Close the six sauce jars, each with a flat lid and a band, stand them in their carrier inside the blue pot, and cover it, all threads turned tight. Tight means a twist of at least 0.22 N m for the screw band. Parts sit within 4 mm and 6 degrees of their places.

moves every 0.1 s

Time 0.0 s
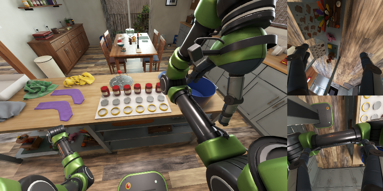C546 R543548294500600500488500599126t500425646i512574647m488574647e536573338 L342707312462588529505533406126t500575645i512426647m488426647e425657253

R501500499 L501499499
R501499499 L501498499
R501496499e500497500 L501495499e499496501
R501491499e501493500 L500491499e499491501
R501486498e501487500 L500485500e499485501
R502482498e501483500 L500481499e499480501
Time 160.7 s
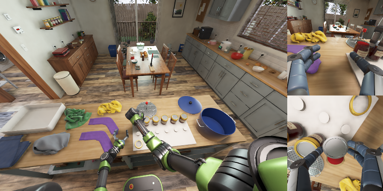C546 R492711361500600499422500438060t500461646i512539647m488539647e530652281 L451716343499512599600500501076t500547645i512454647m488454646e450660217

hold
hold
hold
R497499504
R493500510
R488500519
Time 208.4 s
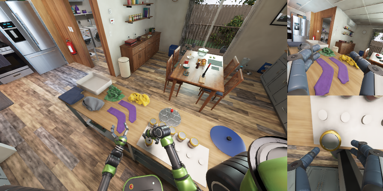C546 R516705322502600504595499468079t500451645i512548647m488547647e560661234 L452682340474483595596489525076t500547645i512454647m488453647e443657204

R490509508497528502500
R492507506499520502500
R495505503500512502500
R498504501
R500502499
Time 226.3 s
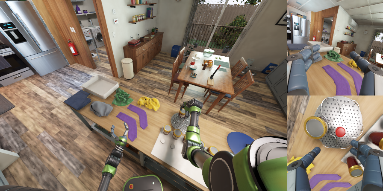C546 R597701381501600500520500402077t500453645i512547647m488547647e569653283 L452682339474483595596489525076t500547645i512454647m488453647e443657203

R460500424499486501500
R461501425499486501500
R463504428499487501500
R466509434499487500500
R474516450499489500500
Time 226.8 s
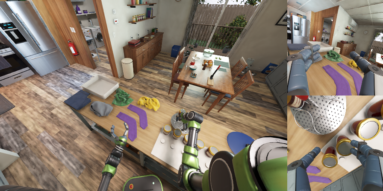C546 R582702351501600500538500408077t500453645i512547647m488547647e558661255 L452682339474483595596489525076t500547645i512454647m488453647e443657204

R483520467499491500500
R492518484
R497513493
hold
hold
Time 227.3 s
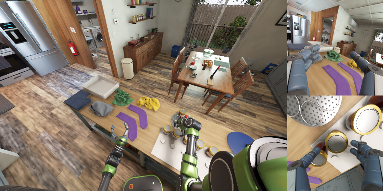C546 R578708343501600499545499411077t500453645i512547647m488547647e555662248 L452682340474483595596489525076t500547645i512454647m488453647e443657204

hold
hold
hold
hold
R500500500
R501500500
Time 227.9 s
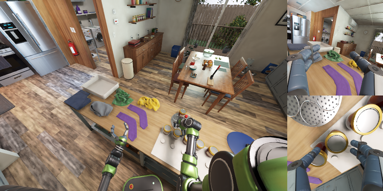C546 R578709343501600499545499411077t500453645i512547647m488547647e555662248 L452682340474483595596489525076t500547645i512454647m488453647e443657204

hold
hold
hold
R500507498500499500500t500498500i500501500m500501500
R500515497
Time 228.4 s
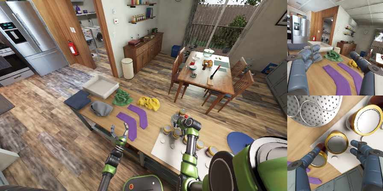C546 R578709343501600499546499411077t500453645i512547647m488547647e555662248 L452682340474483595596489525076t500547645i512454647m488453647e443657204

R500522497
R500522497m500501500
R500516498
R500508498
hold
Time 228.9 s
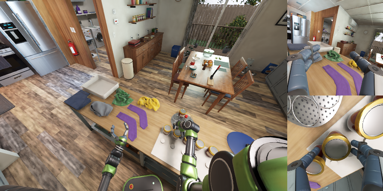C546 R578717343501600499546499411079t500451645i512548647m488548647e555662247 L452682340474484595596489525076t500547645i512454647m488453647e443657204

hold
hold
Rt500506500i500495500m500496500
hold
Ri500495500m500495500
Rt500505500i500495500m500495500
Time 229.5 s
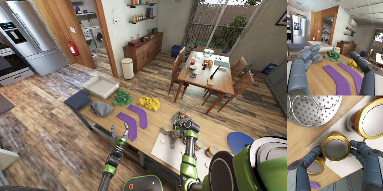C546 R578717343501600499546499411071t500456645i512544647m488544647e555662247 L452682340474483595596489525076t500547645i512454647m488453647e443657204

Ri500501500m500495500
Rt500504500i500497500m500498500
Rt500514498i500489499m500490499
Rt500525494i500480497m500481497
Rt500528493i500478496m500478496
Rt500526494i500478497m500478497
R500497499t500522496i500481498m500482498
R500493499t500519497i500483498m500484498
R500486500t500516498i500485499m500486499
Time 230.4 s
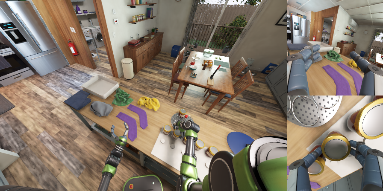C546 R578717343501600499546499411064t500461645i512542647m488542647e555662247 L452682340474484595596489525076t500547645i512454647m488453647e443657204

R501478501t500515498i500486499
R503473511t500515498i500487499m500487499
R507471527t500515498
R511475545
R515483560
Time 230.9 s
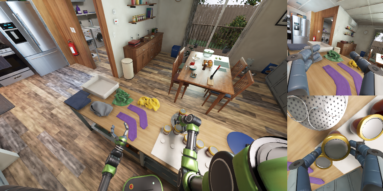C546 R581707352501600499546499411064t500460645i512542647m488542647e558662255 L452682340474483595596489525076t500547645i512454647m488453647e443657204

R518491569
R519494573501501501500
R518495571
R517494566
R514495557
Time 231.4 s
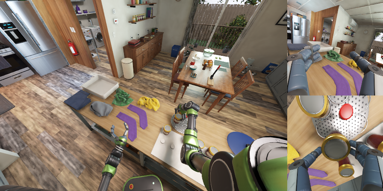C546 R587706378499600499546499411064t500460645i512542647m488542647e567654281 L452682339474484595596489525076t500547645i512454647m488453647e443657203

R511495544
R507497529
R503499515
R501500505
R500501500
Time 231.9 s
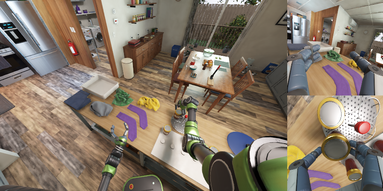C546 R590706391500600499545500411064t500460645i512542647m488542647e571648293 L452682339474484595596489525076t500547645i512454647m488453647e443657203

hold
R499499499
hold
hold
hold
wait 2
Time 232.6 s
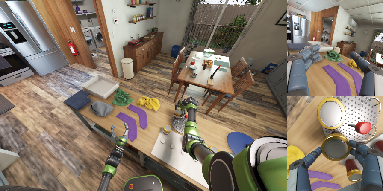C546 R590707391500600500545500411064t500460645i512542647m488542647e571648293 L452682339474484595596489525076t500547645i512454647m488453647e443657203

hold
R499497498
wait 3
R499499499500500499500
R499501499
R499504499
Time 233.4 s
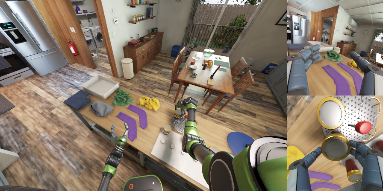C546 R590707391500600499545499411064t500460645i512542647m488542647e571648293 L452682339474484595596489525076t500547645i512454647m488453647e443657203

R499506499
R499509499
R499512498
R499514498
R499516498
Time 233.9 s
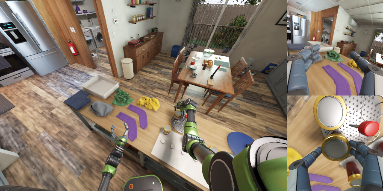C546 R590712391500600499545499411064t500460645i512542647m488542647e571648294 L452682339474484595596489525076t500547645i512454647m488453647e443657203

R499514499
R499511499
hold
hold
hold
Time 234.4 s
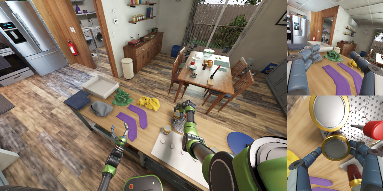C546 R590717391500600500545499411064t500460645i512542647m488542647e571647294 L452682339474484595596489525076t500547645i512454647m488453647e443657203

hold
R500499498t500511499i500490499m500490499
R500498499t500504500i500497500m500497500
R499496499t500499500i500501500m500501500
R499492499t500498500i500502500m500502500
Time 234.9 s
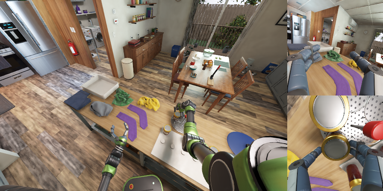C546 R590716391500600500545499411067t500459645i512543647m488543647e571647294 L452682339474483595596489525076t500547645i512454647m488453647e443657203

R499485499t500497500i500503500m500503500
R499479497t500496500i500504500m500504500
R500477490t500494500i500504500m500504500
R502479480500501500500t500496500i500501500m500501500
R505483461
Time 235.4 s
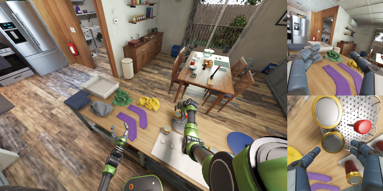C546 R591709388501600500545500411077t500453645i512547647m488547647e570649291 L452682339474484595596489525076t500547645i512454647m488453647e443657203

R508487442499502500500
R510489427499503500500
R511491419499503500500
R511494415500503500500
R511497415499503500500
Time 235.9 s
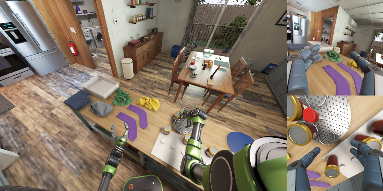C546 R595705362501600500542500409077t500453645i512547647m488546647e565659268 L452682339474483595596489525076t500547645i512454647m488453647e443657204

R511499418499503500500
R510502424499503500500
R508507439499503500500
R505511455
R503510474
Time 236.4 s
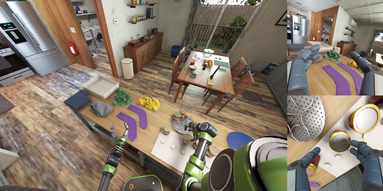C546 R599707333500600500538499408077t500453645i512547647m488546647e556662248 L452682340474483595596489525076t500547645i512454647m488453647e443657204

R501508488
hold
R500502499
hold
hold
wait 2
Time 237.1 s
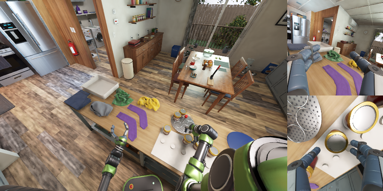C546 R599709331500600499538499408077t500453645i512547647m488546647e555662246 L452682340474483595596489525076t500547645i512454647m488453647e443657204

hold
R500500500
hold
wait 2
R500507499t500498500i500501500m500502500
R501515499501501500500
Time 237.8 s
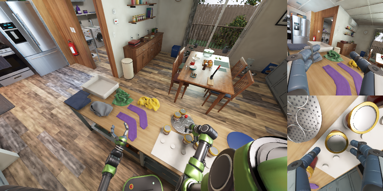C546 R599709331501600499538499408077t500452645i512547647m488547647e555662247 L452682340474483595596489525076t500547645i512454647m488453647e443657204

R501521499
R501522499
R500515499
R500508499
hold
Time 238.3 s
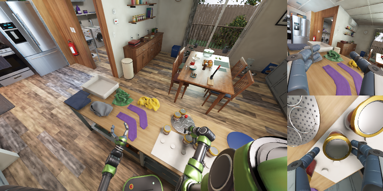C546 R600717331500600499537499407079t500451645i512547647m488548647e554662246 L452682340474483595596489525076t500547645i512454647m488453647e443657204

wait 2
Rt500505500i500497500m500497500
Ri500496500m500491500
Rt500505500i500496500m500496500
Rt500505500i500501500m500501500
Rt500503500i500499500m500499500
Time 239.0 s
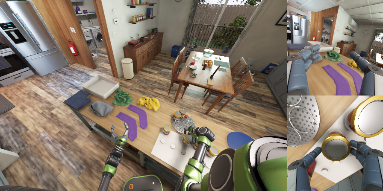C546 R600717331500600500537499407070t500458645i512545647m488545647e554662246 L452682340474483595596489525076t500547645i512454647m488453647e443657204

Rt500512499i500491499m500490499
Rt500522496i500481498m500481498
Rt500529492i500475496m500475496
Rt500525494i500479497m500478497
Rt500523495m500479497
Rt500519497i500482498m500482498
R500495499t500517497i500484498m500484498
R500490500t500515498i500485498
R501481501t500515498i500486499m500485499
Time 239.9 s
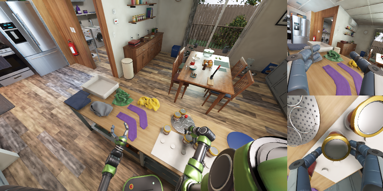C546 R600716331500600499537499407064t500461645i512542647m488542647e554662246 L452682340474483595596489525076t500547645i512454647m488453647e443657204

R503474505t500514498i500487499m500486499
R510471519500501500500
R518474535t500514498i500488499m500487498
R527482552500502500500
R533490562500502500500
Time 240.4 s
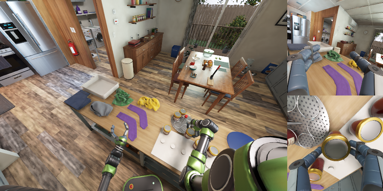C546 R606707344500600499536499407064t500461645i512542647m488542647e561661255 L452682340474483595596489525076t500547645i512454647m488453647e443657204

R537495568500503500500
R538497569500503500500
R537497569
R534496568501503500500
R528495567501503499500
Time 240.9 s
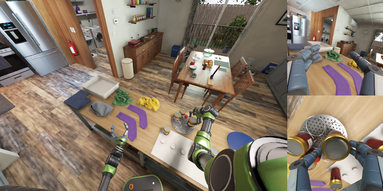C546 R621707372499600498532499405064t500461645i512542647m488542647e578652281 L452682339474484595596489525076t500547645i512454647m488453647e443657203

R520494564501503499500
R511493554501502499500
R504493541
R501496523
R499499510
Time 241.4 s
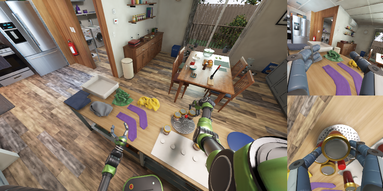C546 R625706390500600499530499405064t500461645i512542647m488542647e586638299 L452682339474484595596489525076t500547645i512454647m488453647e443657203

R499500502
R499500499
R499499499
hold
hold
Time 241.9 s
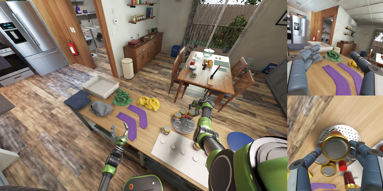C546 R625707391500600499530499405064t500461645i512542647m488542647e587638301 L452682339474483595596489525076t500547645i512454647m488453647e443657203

hold
hold
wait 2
R499497498
R498496498
hold
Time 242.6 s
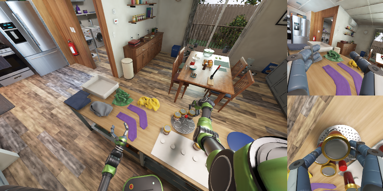C546 R625707391500600499530499405064t500461645i512542647m488542647e587638300 L452682339474484595596489525076t500547645i512454647m488453647e443657203

hold
R499497498
hold
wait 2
R500499499
R500502499
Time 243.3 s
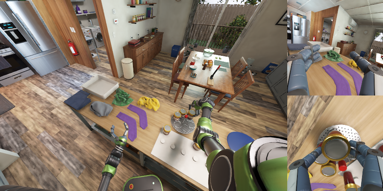C546 R625707391500600499530499405064t500461645i512542647m488542647e586638300 L452682339474483595596489525076t500547645i512454647m488453647e443657203

R500505499
R499507499
R499509499
R499511499
R499514499
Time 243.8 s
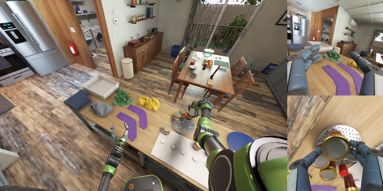C546 R625711391500600499530499405064t500461645i512542647m488542647e587637301 L452682339474483595596489525076t500547645i512454647m488453647e443657203

R499515499
R499513499
R499510499
R499505498
hold
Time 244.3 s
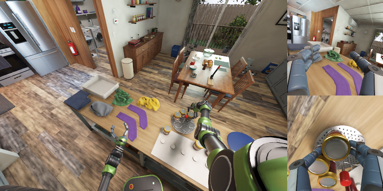C546 R625717391500600499530499405064t500461645i512542647m488542647e588635303 L452682339474484595596489525076t500547645i512454647m488453647e443657203

hold
hold
hold
R499499499
hold
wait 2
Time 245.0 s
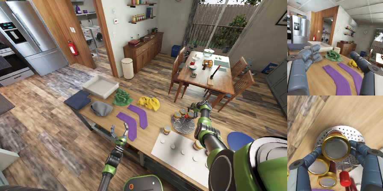C546 R625717391500600499530499405064t500461645i512542647m488542647e588635304 L452682339474483595596489525076t500547645i512454647m488453647e443657203

R499500499t500510499i500491499m500491499
R499499499t500503500i500497500m500497500
R499496499t500499500i500501500m500501500
R499493499t500498500i500502500m500502500
R499486499t500497500i500503500m500503500
R499478499t500496500i500504500m500504500
R498473498t500494500i500504500m500504500
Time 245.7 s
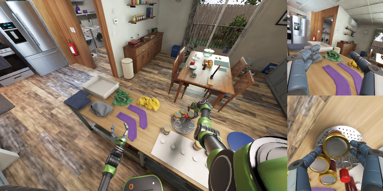C546 R625714391500600499530499405071t500457645i512546647m488546647e588636302 L452682339474484595596489525076t500547645i512454647m488453647e443657203

R494472496500499500500i500501500m500502500
R478477487500497500500m500499500
R461483478500496500500m500499500
R444492469500494500500i500499500
R434495464500494500500
